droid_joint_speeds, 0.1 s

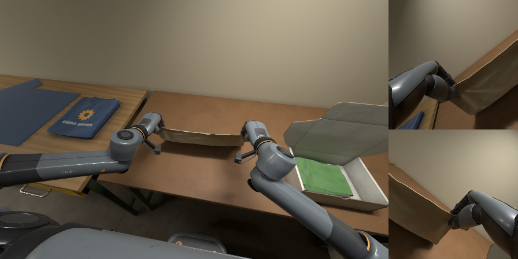R joints 6 50 -41 134 -17 -61 66, 520 -138 177, 49 5 -87, 87 9 49, 0, tips 16 41 124, 24 52 125, 6 50 126, -13 48 121. L joints 19 89 -57 136 -19 -49 103, 512 217 171, 48 -4 -88, -88 7 -48, 0, tips 16 -39 124, 24 -51 125, 6 -50 125, -13 -48 121. Torso joints 715. Base. Head 9 49. Camera 127 12 627, 65 10 -75, 15 -99 0

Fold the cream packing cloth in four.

[-0.19, 0.09, -0.09, 0.16, -0.04, -0.09, 0.04, 1.00, 0.000, 0.000, 0.000, 0.000, 0.000, 0.000, 0.000, 0.000, 0.000, 0.000, 0.000, 0.000, -0.12, 0.15, -0.07, 0.18, 0.09, -0.03, -0.01, 1.00, 0.000, 0.000, 0.000, 0.000, 0.000, 0.000, 0.000, 0.000, 0.000, 0.000, 0.000, 0.000, 0.003, 0.000, 0.000, 0.00, 0.00, 0.00]
